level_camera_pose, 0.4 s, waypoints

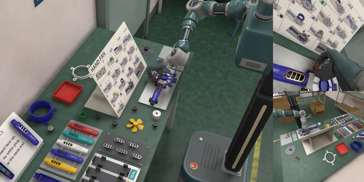R 157 1181 1243, -3 100 1, -86 -3 51, 18, tips 15 31 124, 23 64 126, 6 64 125, -10 40 63, -22 39 57. Base. Camera 1963, 4 72 69, 100 -5 0
R539795561497600501414497551018t500500500i500500500m500500500r500500500l500500500 B500500500

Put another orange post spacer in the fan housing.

R539793561497600501414497551021t501497501i500501500m500502501r500500503l500500502 B500501500
